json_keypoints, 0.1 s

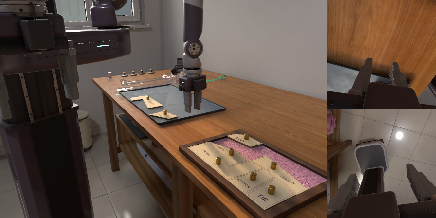R 304 -173 276, 0 0 -100, 0 -100 0, 94. L 224 403 77, 1 1 -100, -30 -95 -1, 36. Base. Camera 671 -324 380, -59 73 -34, 78 62 -3
{"right": {"points": [304.1, -173.1, 396.2, 303.7, -116.2, 276.2, 303.7, -230.2, 276.2]}, "left": {"points": [223.0, 402.0, 196.7, 215.5, 376.3, 76.4, 232.4, 429.5, 77.0]}, "base": [0.0, 0.0, 0.000]}

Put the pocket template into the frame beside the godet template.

{"right": {"points": [303.6, -173.1, 396.3, 303.5, -116.2, 276.2, 303.5, -230.2, 276.3]}, "left": {"points": [169.0, 409.3, 196.9, 160.4, 383.7, 76.7, 177.3, 437.0, 77.1]}}
